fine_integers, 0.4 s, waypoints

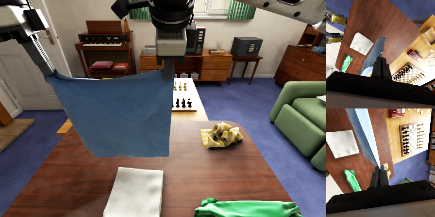R 465 -12 1165, 42 0 -91, 91 0 42, 2. L 469 273 1172, 5 -14 -99, 94 34 0, 2. Base. Head 0 34. Camera 128 0 1293, 82 0 -57, 0 -100 0
46537,-1199,116476,19839,19833,4377,182,46942,27277,117209,17380,24721,-1324,219,0,0,0,2,6007

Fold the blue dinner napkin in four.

47338,-1196,114184,19894,19708,4488,359,47504,27349,114885,18183,22385,222,404,-9,-1,1,2,6015
